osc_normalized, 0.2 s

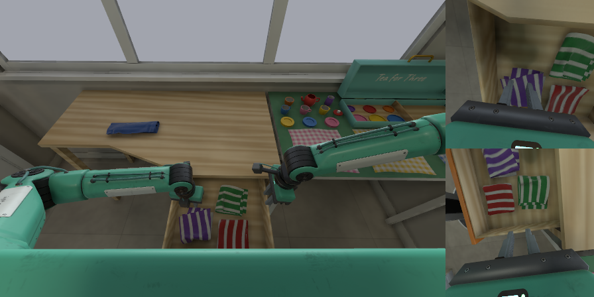R 372 -157 810, -3 20 -98, 100 0 -3, 25. L 390 124 705, -1 -1 -100, -13 -99 1, 28. Base. Head 0 52. Camera 130 -1 1395, 61 0 -79, 0 -100 0

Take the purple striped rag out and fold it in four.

[0.000, 0.000, 0.000, 0.000, 0.000, 0.000, 0.54, 0.006, -0.009, -0.071, 0.001, -0.011, 0.078, 0.49, 0.000, 0.000, 0.000, 0.000, 0.000]
